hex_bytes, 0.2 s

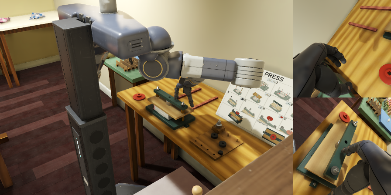R 164 670 1096, 5 100 -3, -58 5 81, 96, tips 15 -12 123, 23 103 125, 6 106 125, -10 40 66, -22 39 59. L -78 604 1456, 0 100 0, -99 0 -17, 44, tips 15 -17 124, 24 -76 125, 6 -77 125, -10 -41 66, -21 -39 59. Base. Camera 807, -2 51 86, 100 3 0

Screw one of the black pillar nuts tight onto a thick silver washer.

74872F7E27DB80E80027B7FF8B38088027598037FF7648018008008008008008008008008008008008008A9800800800800800800800800800800800800800800800800800800
